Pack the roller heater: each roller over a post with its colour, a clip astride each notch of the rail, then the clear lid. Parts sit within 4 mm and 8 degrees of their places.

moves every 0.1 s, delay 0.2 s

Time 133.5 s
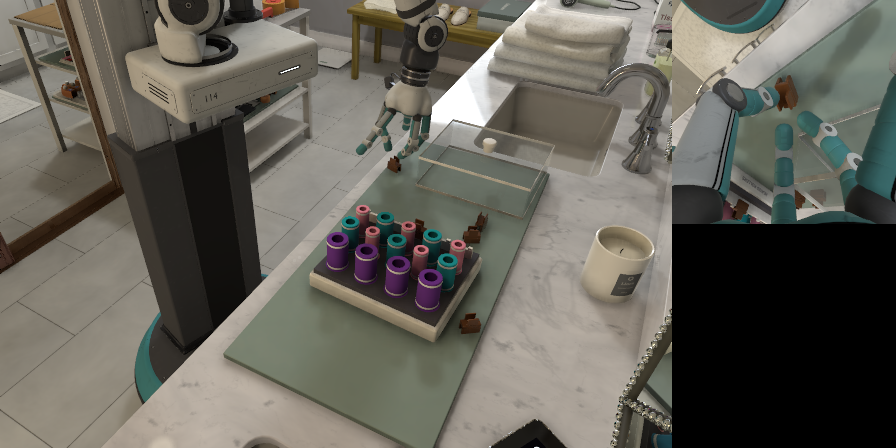C538 R535651507484598486583506444025t500479647i613463629m512517647r488517647l390465632e495502509

Rt500505500
R498499500500499500500t500506500m497496500r503496500
R499499500500498500500t500503500
R499499500500498500500t500504498i498501502m498497498r502497498l499500499
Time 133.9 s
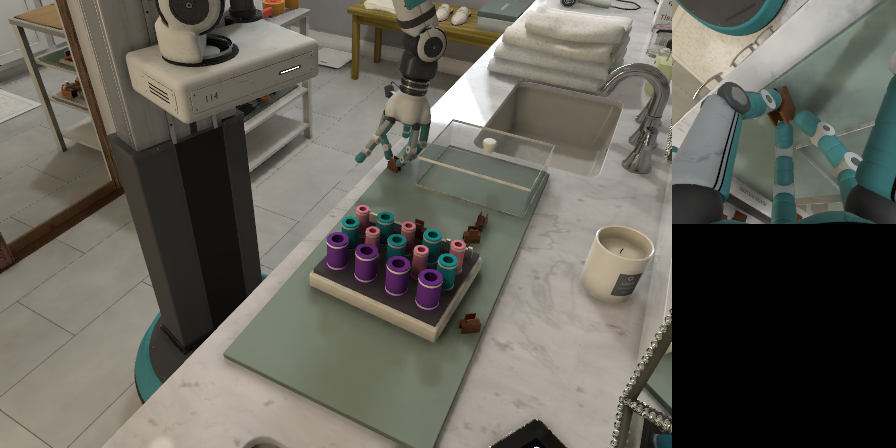C538 R535655507484598486583506444018t500484647i613463629m510514647r490514647l389464631e497504510

Ri497501503l501500501
R499500499501499500500i496501504l503501502
R499500499501498500500t500503499i495502504r502497499l503501502
R499499500500498500500i494502505
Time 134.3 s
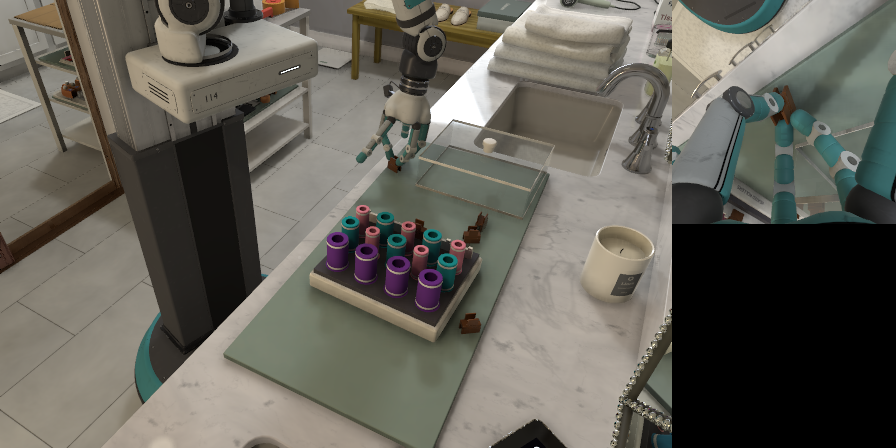C538 R535655508484598485584506446013t500486646i611464630m508511645r491513646l390465632e497504510

R498497499500498500500i494502505r501498500l505501504
R498483494
R498469485500498500500i496501503m499499500l505501503
R497468470500496500500r502497498l502501501
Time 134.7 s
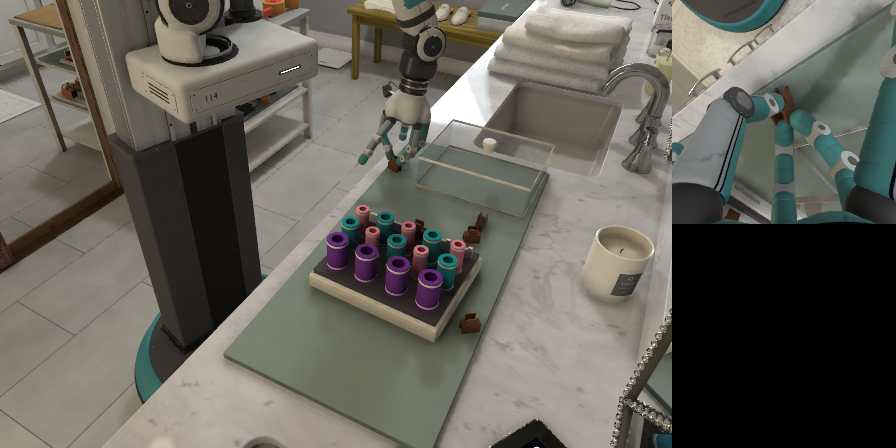C538 R535654507484598485586506449012t500487647i605466636m508511645r491513647l395466635e495502509

R495474457500495500500
R496481450500494500500l500501500
R496487447499494501500
R495490447499494501500
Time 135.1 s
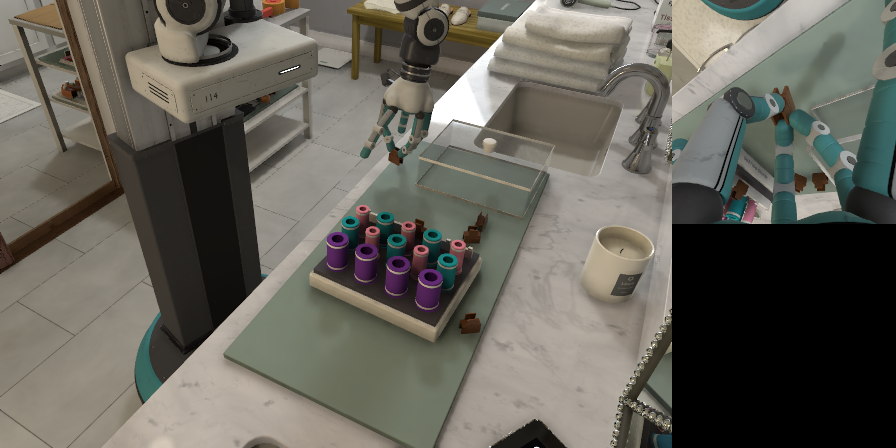C538 R534643495485598485588506453012t500487647i602467638m508510645r491512647l398467638e488496503

R495491447499493500500
R495492446499493500500
R495492446499493500500
R496494447499493500500
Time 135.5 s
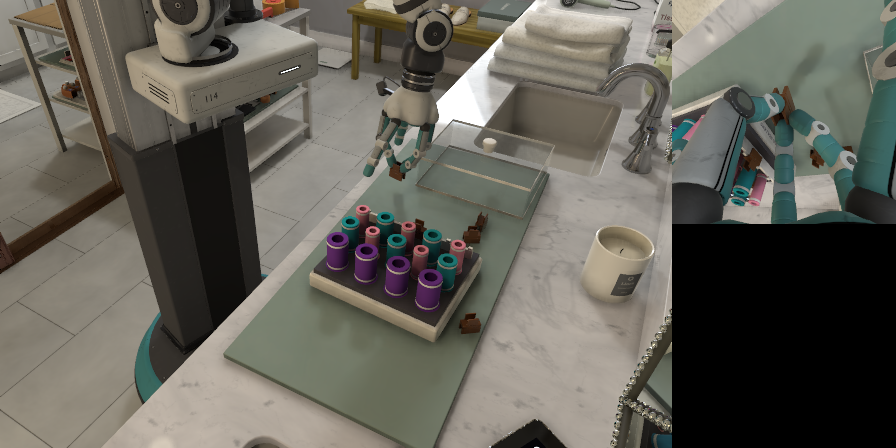C538 R532638471486598484592507462012t500487647i602467638m508510645r491512647l398468638e483493492

R496497450499494500500
R496504460499495500500
R497509474499497500500
R498506488
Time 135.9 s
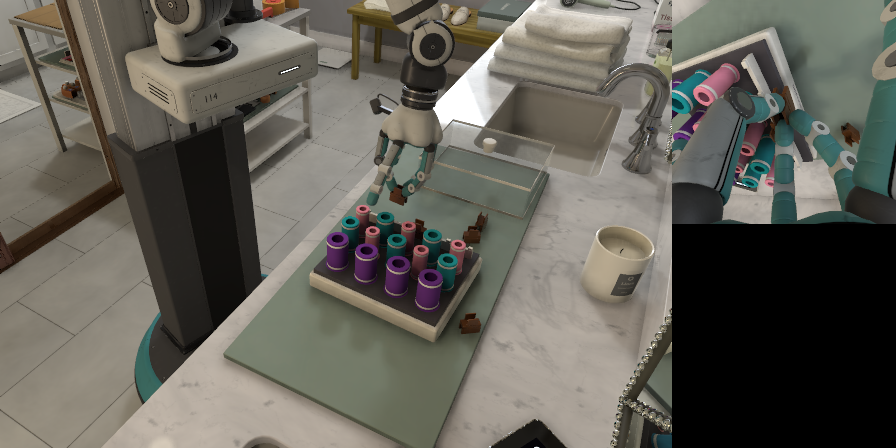C538 R530636448487598482596507471012t500487647i602467638m508510645r491512647l398468638e481494483

R499501497
hold
hold
hold
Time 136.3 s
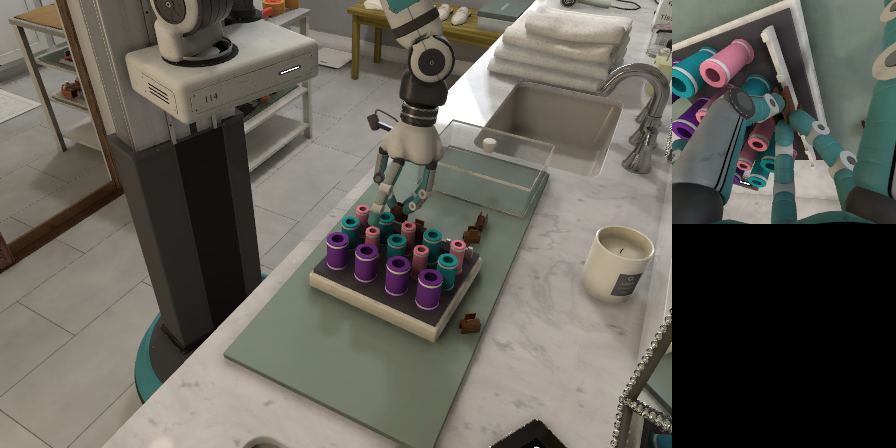C538 R530638441488597481596507474012t500487647i602467638m508510645r491512647l398468638e482496479

hold
R498499500499498499500
R498499501498497498500
R498499501499498498500
R498499501499498498500
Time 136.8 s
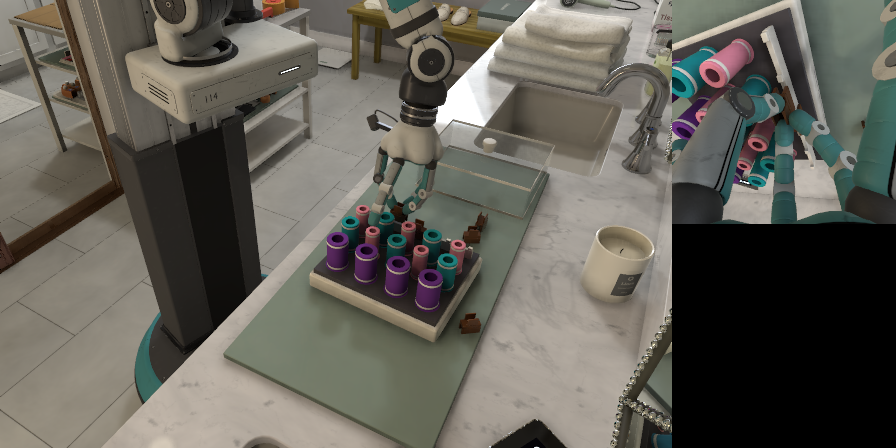C538 R530639441488597480597506475012t500487647i602467638m508510645r491512647l398468638e482495479

R498502500
R498505500
R499506500
R499506500
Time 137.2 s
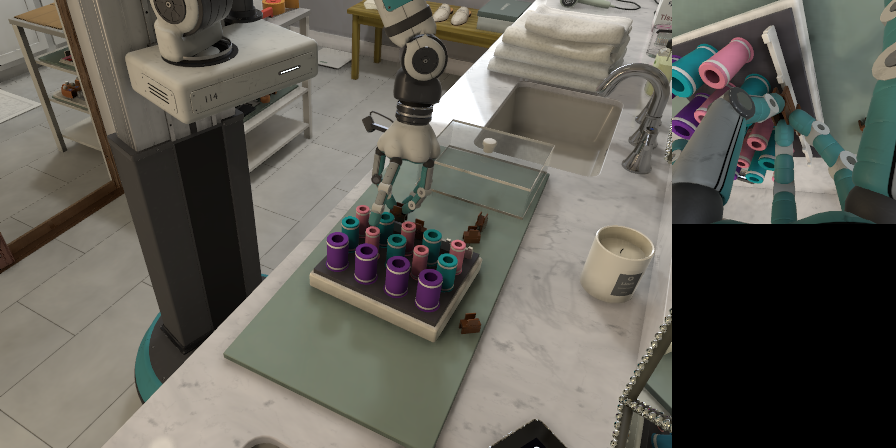C538 R529640441491597478597504478012t500487647i602467638m508510645r491512647l398468638e482495479

R499505500499500500500
R499505500
R499504500498500501500
R498504500
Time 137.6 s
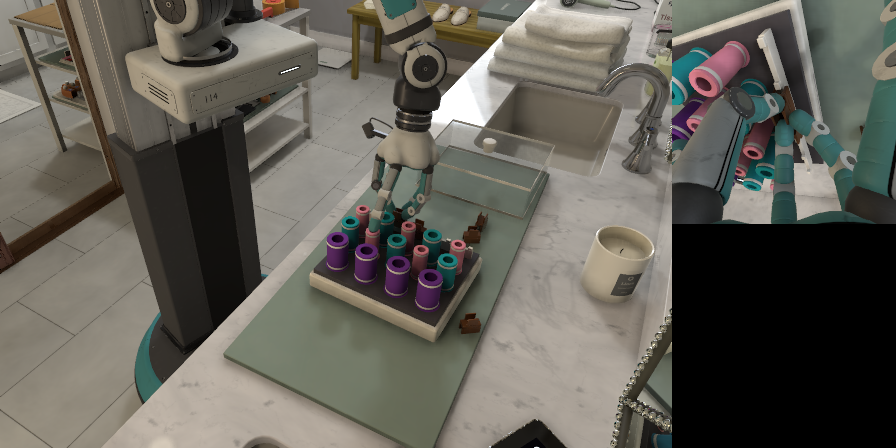C538 R530642441491597478597504478012t500487647i602467638m508510645r491512647l398468638e484496479

hold
hold
hold
R498499500t500504498m499500500r501500501
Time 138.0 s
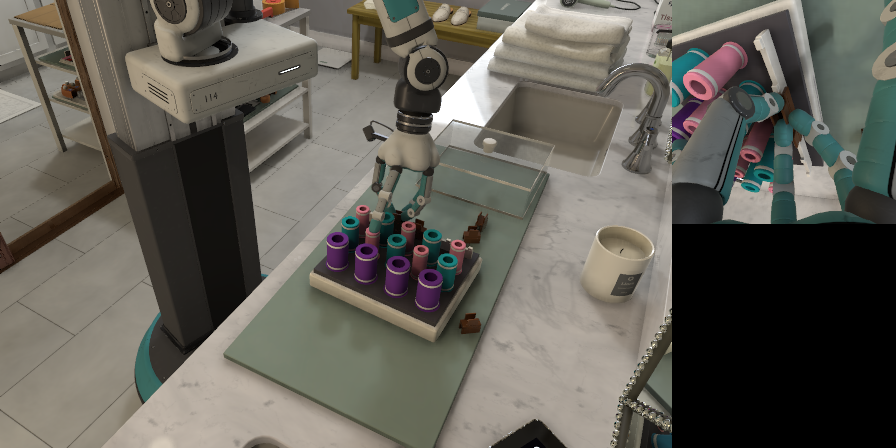C538 R530643441491597476597504478011t500486647i602467638m507510645r492511645l398468638e485497479

R498497500
R497497500
hold
R498501501m499498499r502496498
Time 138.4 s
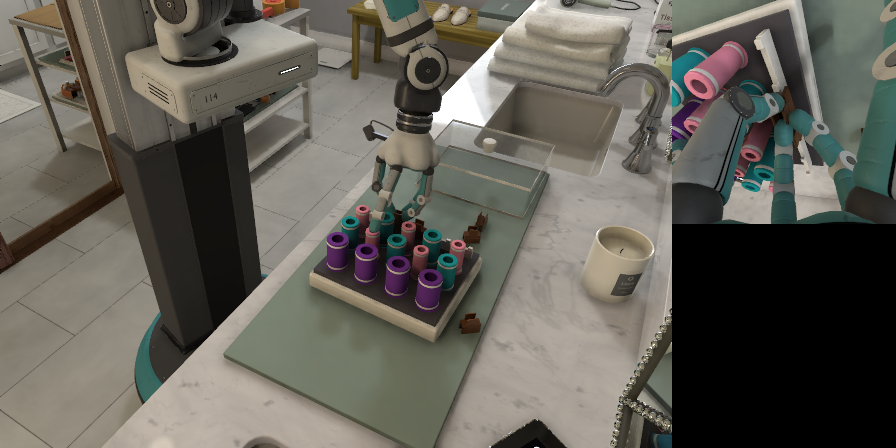C538 R530643441490597476597504478011t500487647i602467638m507510645r491512647l398468638e484497479

R498503500
R498503500
R499501500
R499500500
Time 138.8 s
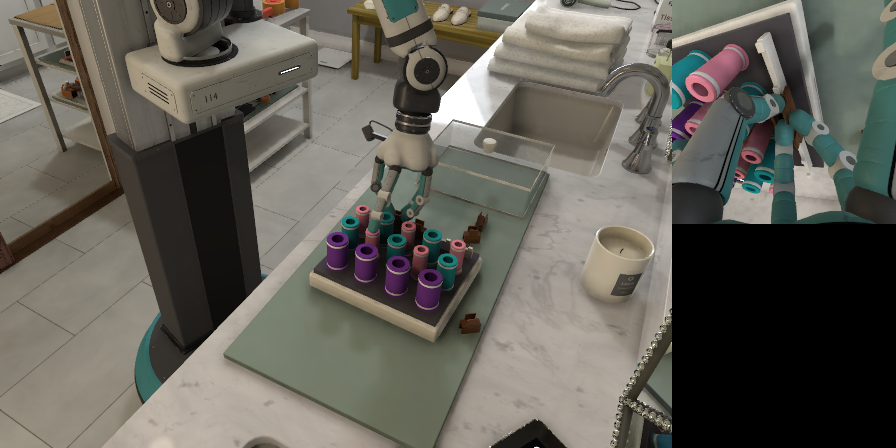C538 R529644441490597476597504478011t500487646i602467638m507510646r491512647l398468638e485497479

hold
hold
R499500500500499500500t500501499m499499499r501499499
Rt500501500m500500501r500499500
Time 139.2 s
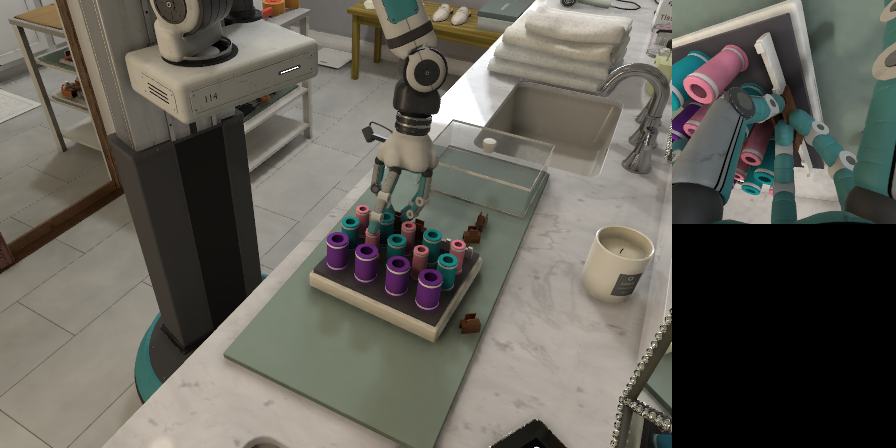C538 R529644441490597476597504478011t500487646i602467638m507510646r491512647l398468638e485498479

R498500500500498500500t500499500m500501500r500501500
Rm501501500r499501500
R498500500500498500500t500499500m501501500r499502500
Rt500498500m501502500
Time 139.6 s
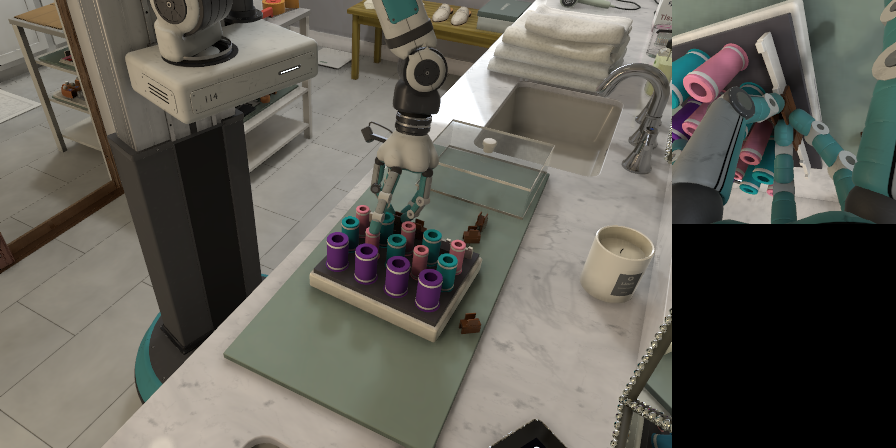C538 R529644441490597476598505480013t500486647i602467638m508511646r491513647l398468638e485497479

R499499500500499500500t500495500m503503500r497504500
R500496501500498501500t500494500m502503500r497505500
R504485504501497501500t500496500i502499499r498504500l498499499
R510476508503495501500i506498495m501502501r500501500l494498495
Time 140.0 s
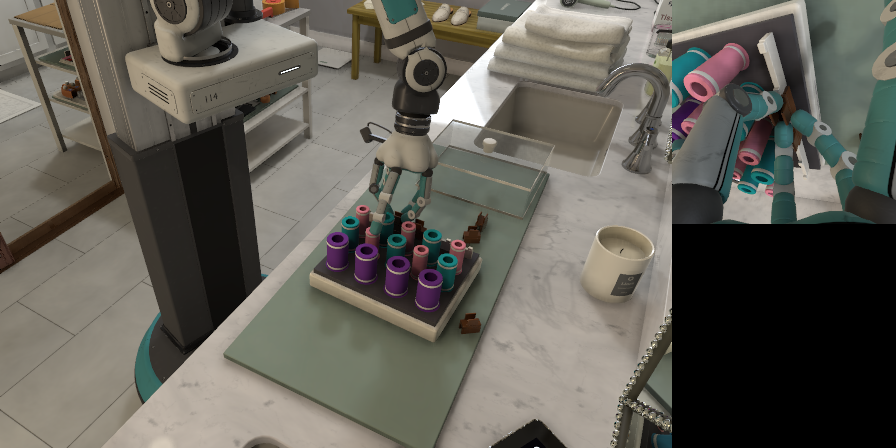C538 R529644441490597476598505482018t500483646i602467638m509513646r489515647l398468638e485497479

R519480509506491503500i508498494l492497494
R526491508508487505500i507498494r501499500l492497494
R529498506509485505500i506498495m501501500
R529499506510484504500m501501500r500499500l497499497
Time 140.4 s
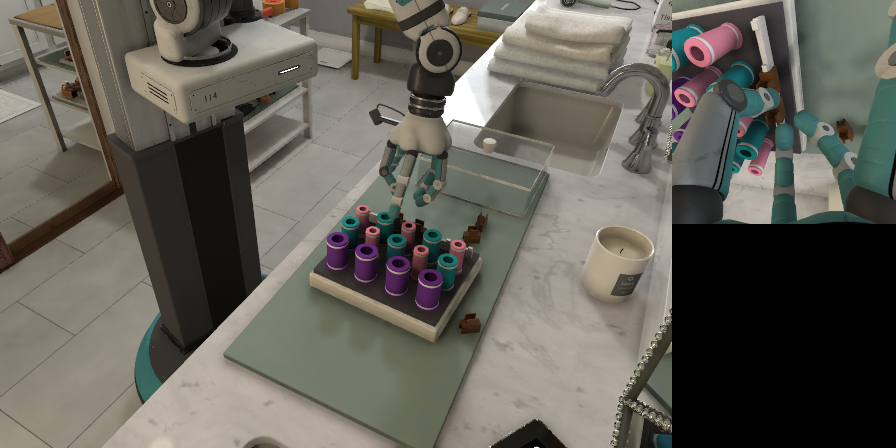C538 R536636445489598481599510493023t500480646i608465633m511515646r488517647l392465633e483495481

R529499507510484503500i503499497
R529499507509484502500
R529499506509484502500i501500499
R529500506510484502500i502500498
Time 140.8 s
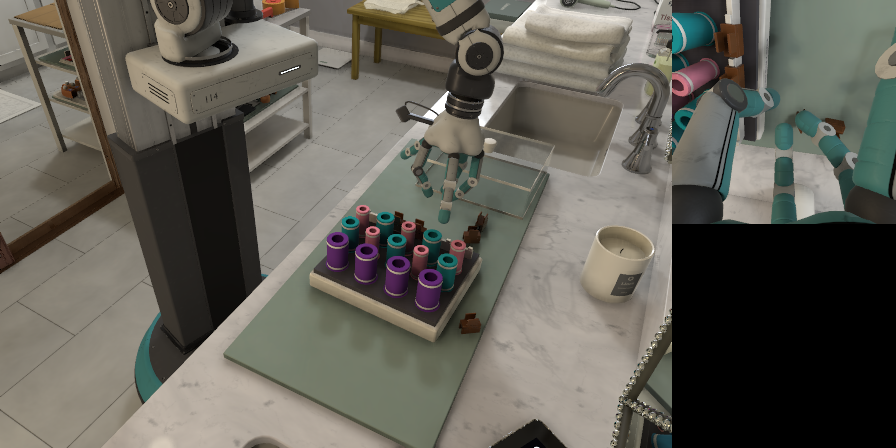C538 R550636448486599492597515519023t500480646i612464630m511515646r488516647l388464630e490501479

R528501506510484502500i502499498
R528503507510485501500
R528510507510485500500
R526518506509486500500i501500499
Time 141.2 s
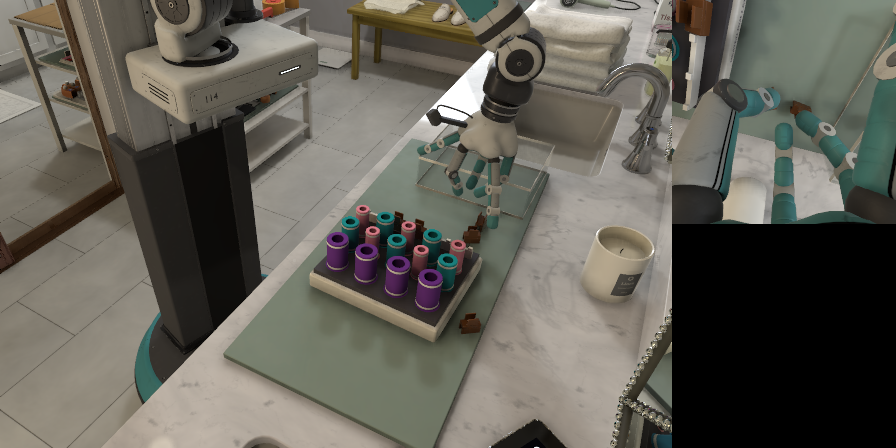C538 R565637451483598505587513547023t500480646i612464630m511516646r488516647l388464629e500512477

R518523503507490500500
R508523502504495499500
R501513501
R499503500
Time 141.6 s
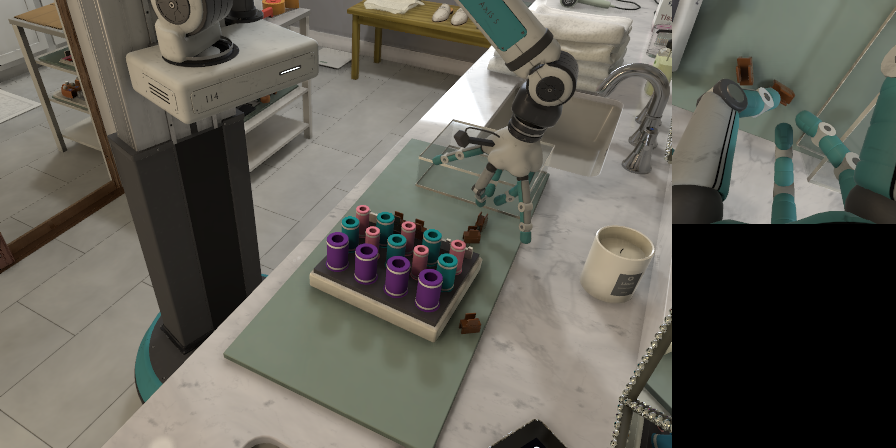C538 R573647453481597512579507561023t500480646i613464629m511516646r488516647l388464629e508524474

hold
hold
R498507500500501500500
R498515500499502500500
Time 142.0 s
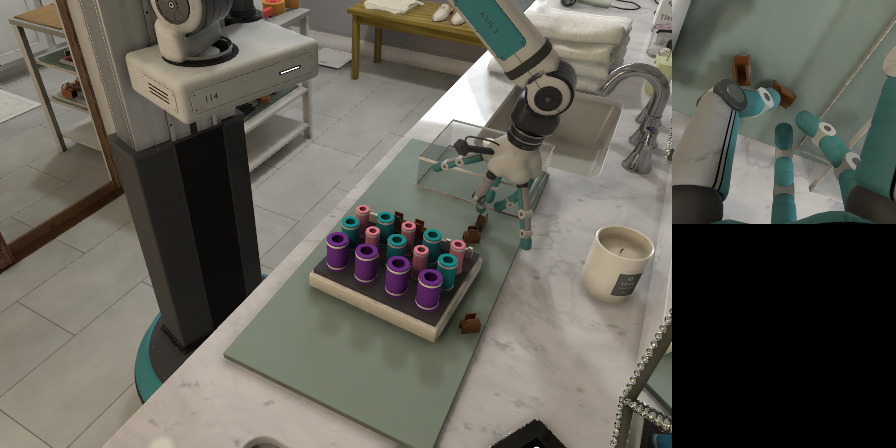C538 R573648453482598512579507561023t500480646i613463629m511516646r488516647l388464629e508525474

R499517500499503500500
R499513501499503500500t500501500m499499500r501499500
R498507500500501500500t500505500m497496500r503496500
R499501500500499500500
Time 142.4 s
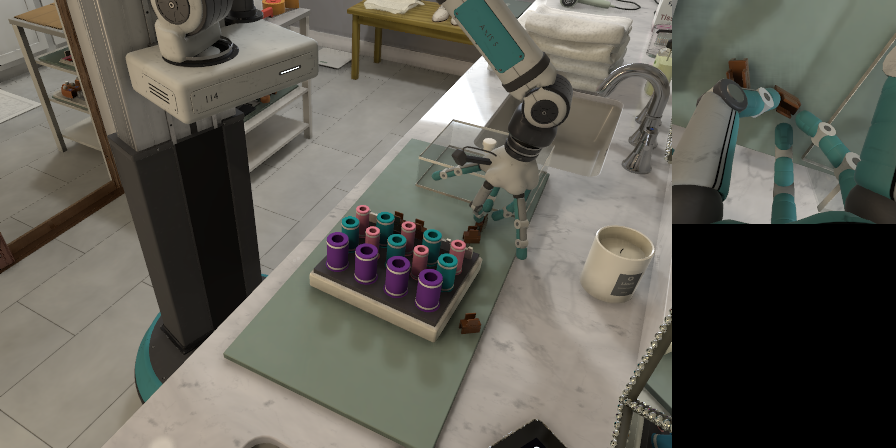C538 R573654453482598512581508559023t500480646i613463629m511516646r488516647l388464629e510528473

Rt500505500m497496500r503496500
R498499500500498500500t500501499i499500501m499499499r501499499
Rt500502498i496501503m499498498r501499498l503501503
R498500500501498499500i495502505l504501504
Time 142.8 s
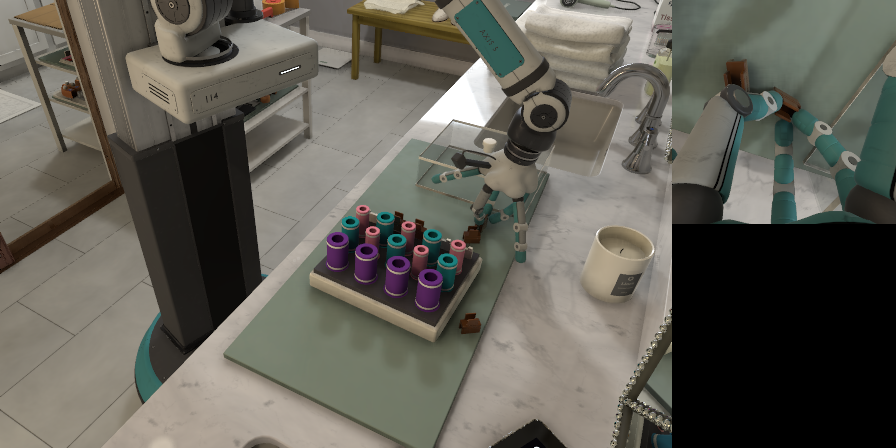C538 R573655453482598512580508560015t500484647i613463629m509513647r491512647l388464629e510529473

Ri495502505l505501504
R499499500500499500500i494502505l506502505
R499499501500499500500i497501502l506502505
R499497500500498500500l505502504
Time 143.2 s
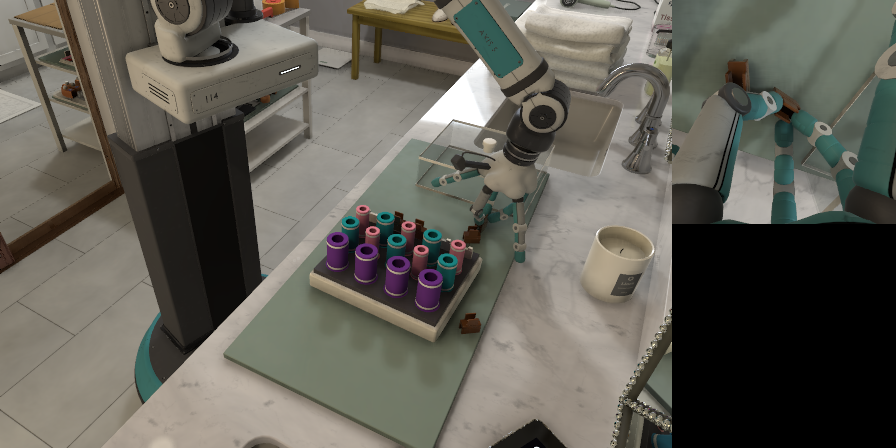C538 R573655453482598512579507561014t500485646i607465634m509512646r492511645l393465634e510529473

R496485498500495499500i498500501l504501503
R494473496500492498500i496501503
R491473494500488498500
R489480492500484498500
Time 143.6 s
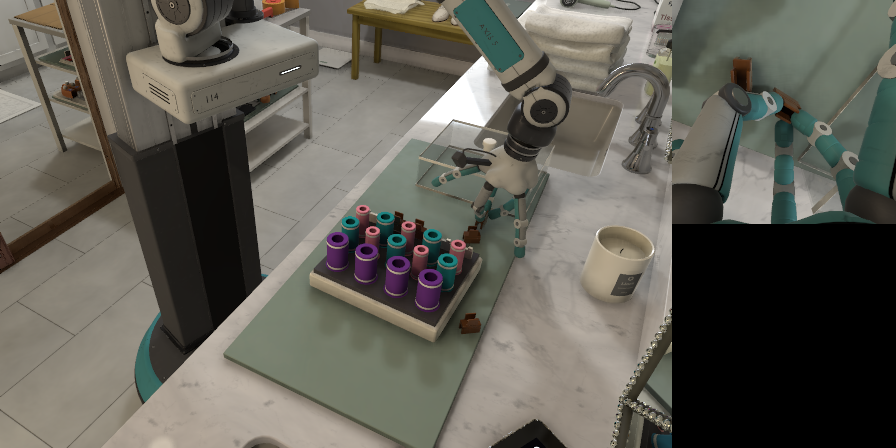C538 R573651453482598511575506566014t500485646i605466636m509512645r492511645l397467637e509528474

R489487491499482498500
R489490492499482499500
R489491492499483499500
R489490491499483498500
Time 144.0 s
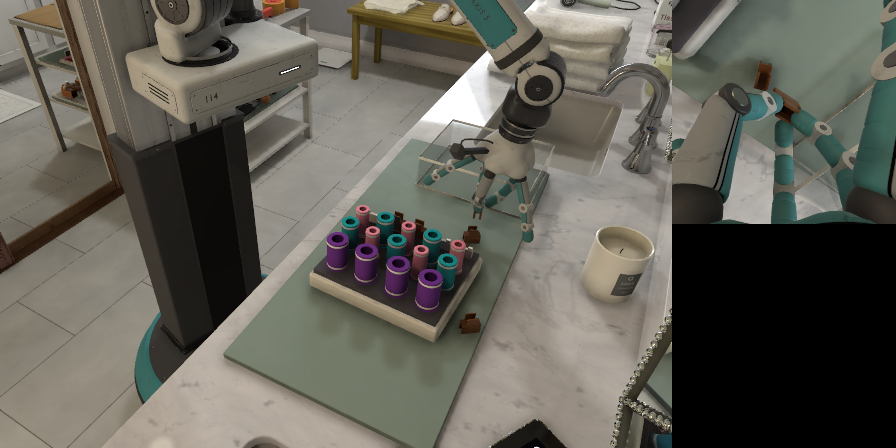C538 R568643449483598506554505584014t500485646i601467638m509512645r492511645l398467638e504518474

R488491492500482499500l501501501
R488491492500482499500
R488492491499483499500
R488491491499483500500
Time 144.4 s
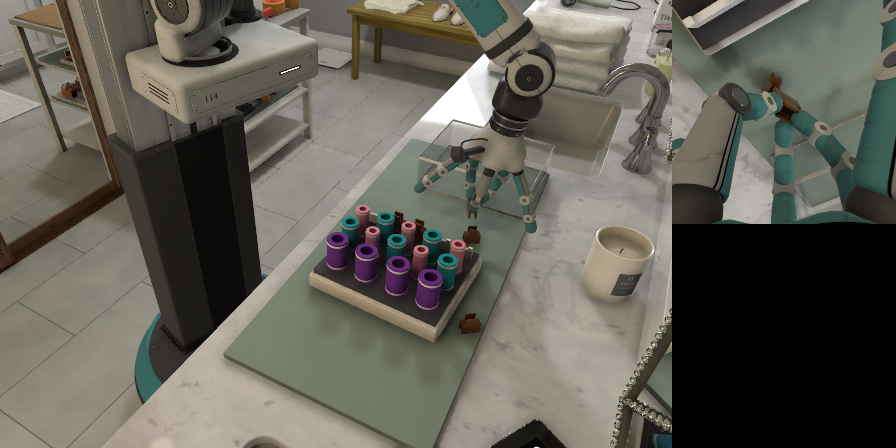C538 R564640445484599501533504594014t500485646i601467638m509512645r492511645l398467638e501514475

R489491491499483500500
R489491492499483500500
R488491492499482500500i499500500
R488491492499482501500
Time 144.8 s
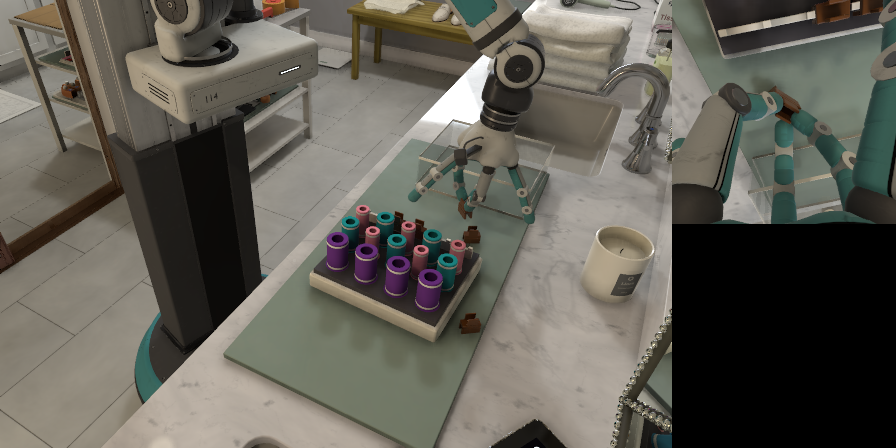C538 R559636441485599495504505600014t500485646i601467638m509512645r492511645l399468639e496509475

R488492491499483501500
R489492491499483501500
R489491491499483501500
R488491492499482501500
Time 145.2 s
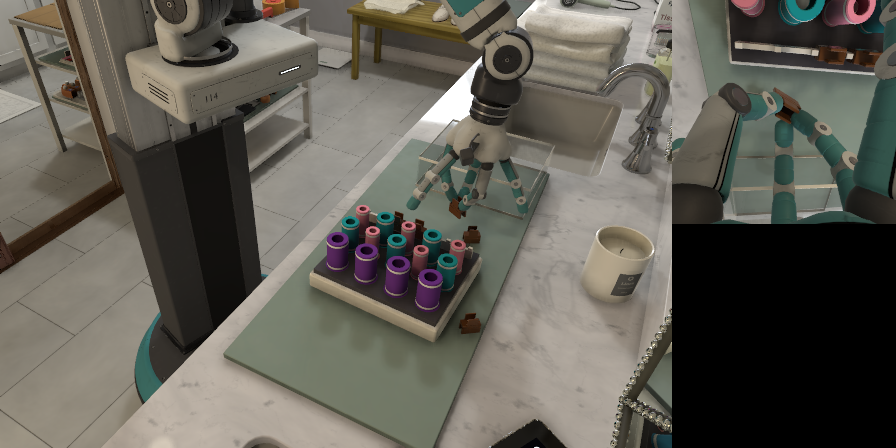C538 R555634437486598490480506598014t500485646i600467639m509512645r492511645l399468639e493506475

R488493492499482502500
R488495492498483502500
R489502491498483502500
R489509492499484502500
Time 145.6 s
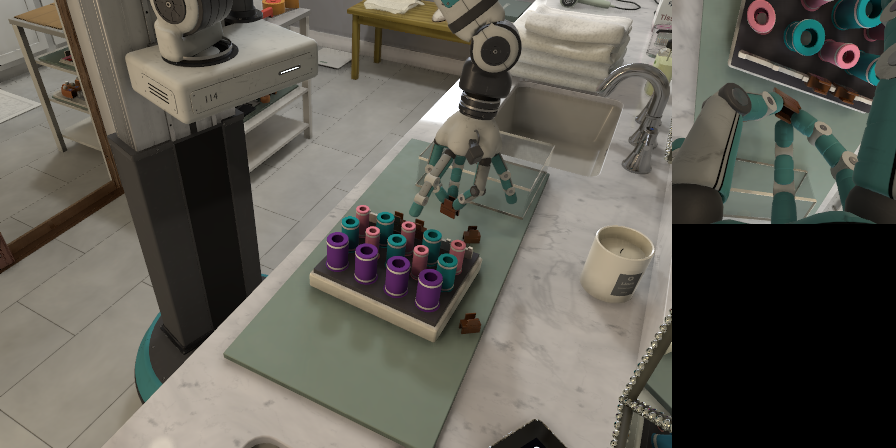C538 R550631433487598485454507588014t500485646i600467639m509512645r492511645l399468639e489502476

R492517494499489501500
R495521497499494501500
R498514499
hold
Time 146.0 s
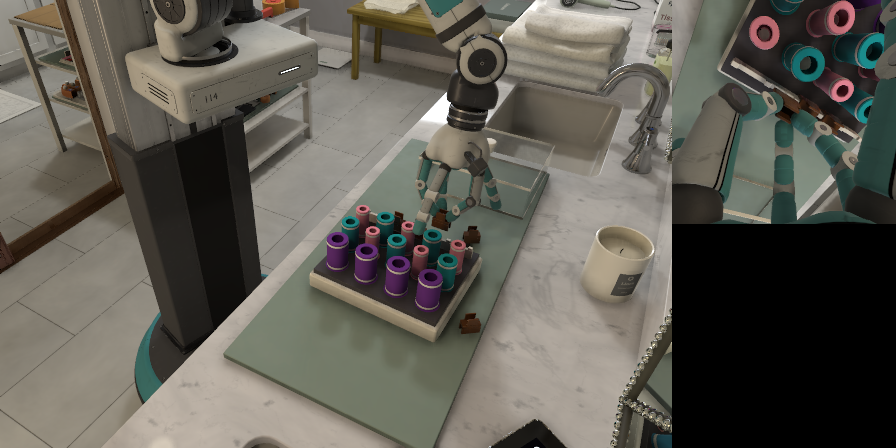C538 R546637430487597481436507577014t500485646i600467639m509512645r492511645l399468639e490503474

hold
hold
hold
hold
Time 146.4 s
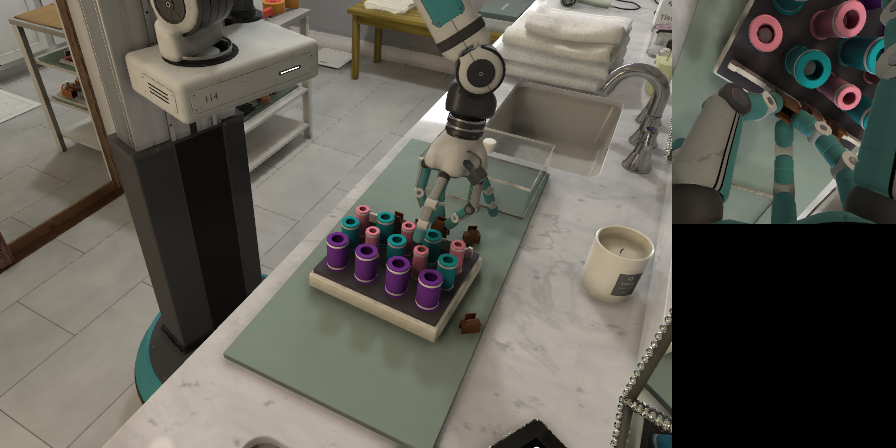C538 R547639430487597480436507576014t500485646i600467639m509512645r492511645l399468639e491504474

R498499500501500501500
R498499500502500502500
R499500500502500502500m499500499
R499500500501499502500
R499502500
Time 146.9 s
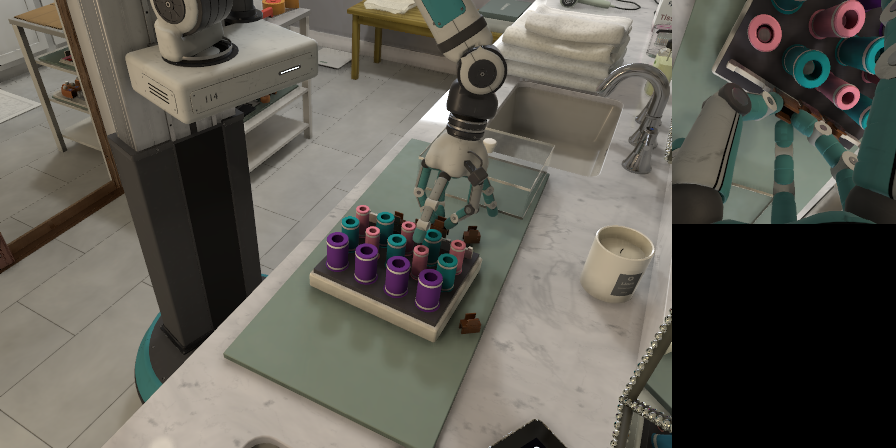C538 R547639430486597482436505576014t500485646i600467639m509512645r492511645l399468639e491504473

R499505500i501500500m499499500
R499506500m500499500
R499506500
R498505500499500501500
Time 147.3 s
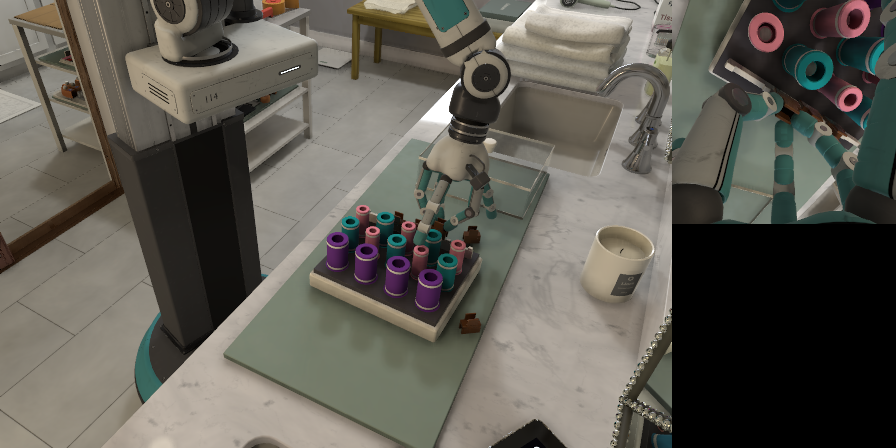C538 R547641430484597482435503576014t500485646i601467638m508513645r492511645l399468639e493506473

R498505500498500501500
R499504501498500501500
R499504500498500501500
hold
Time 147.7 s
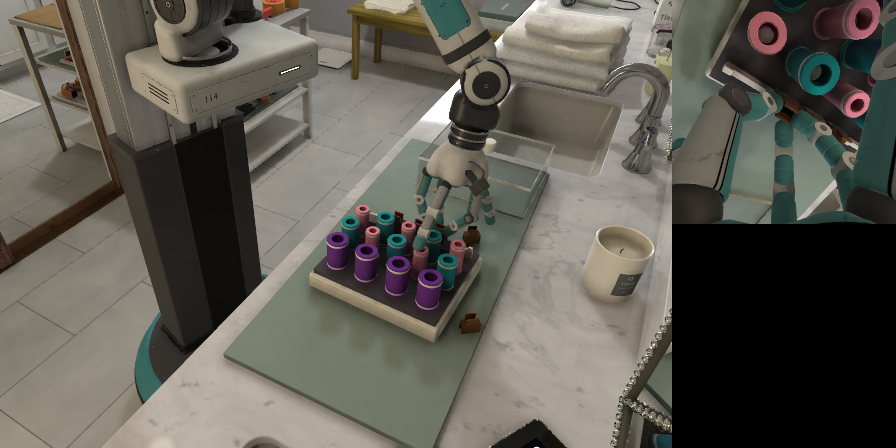C538 R547643430483597481435504576014t500485646i601467638m509512645r492511645l399468639e495508473

R498500500
hold
hold
hold
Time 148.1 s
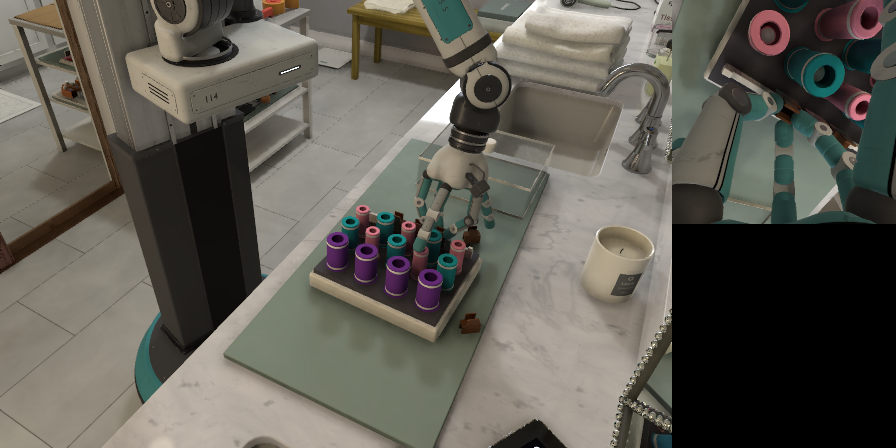C538 R547644430482596479435504576014t500485645i601467638m509512645r492511645l399468639e495509473

hold
hold
R498499501
hold
R498499500
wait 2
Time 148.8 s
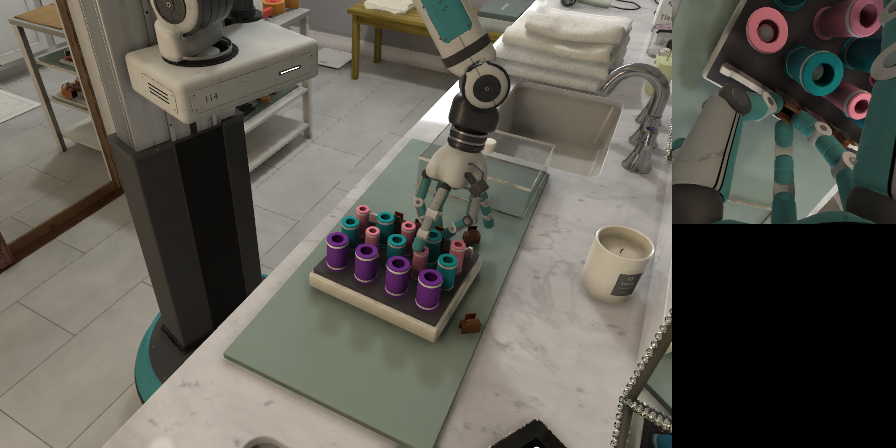C538 R546644430482596479435504576014t500485645i601467638m509512645r492511645l399468639e495508473

hold
R499499500500499501500t500500499m500499500
Rt500499500m500501500
R499499500500499500500m501501500r499501500
R499499500500498500500t500498500m501502500r499502500
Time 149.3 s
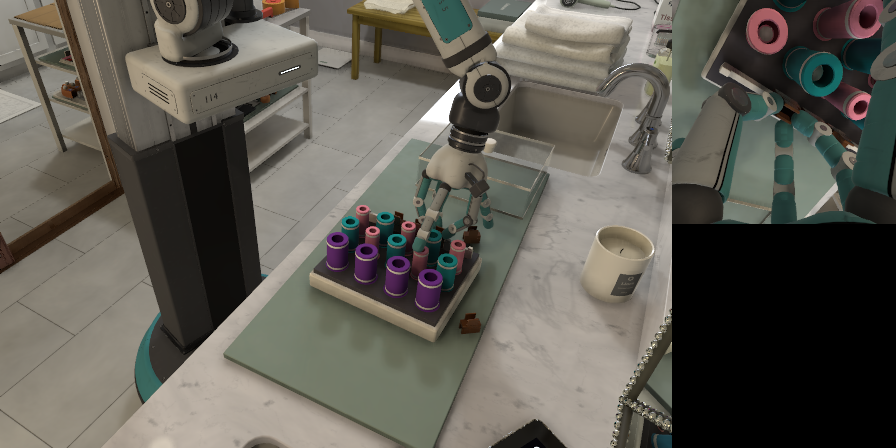C538 R546644430481596479434504575014t500485645i601467638m509513646r492511645l399468639e495509473

Rr498502500
R498499500501498500500t500495501i505498496m503503501r497504501l494498496
R499495500i508497494m503503501r497504501l492497493
R502482501501500500500t500496501i509497493l492497493
